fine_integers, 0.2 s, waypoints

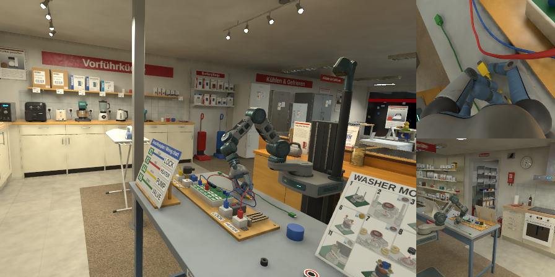R 562 96 18, -7 61 -79, 9 -78 -62, 0, tips 0 21 129, 18 0 156, 0 -19 96, -18 0 156. Base. Camera 1295 1003 467, -47 -87 -15, -88 47 5
56195,9626,1849,-24753,-1477,526,0,0,2072,12933,1845,0,15624,0,-1864,9644,-1836,0,15646,0,0,0

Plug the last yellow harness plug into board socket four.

56192,9620,1859,-24755,-1476,529,0,0,2871,12096,-200,0,14401,0,-2352,9863,199,0,14407,-8,0,4
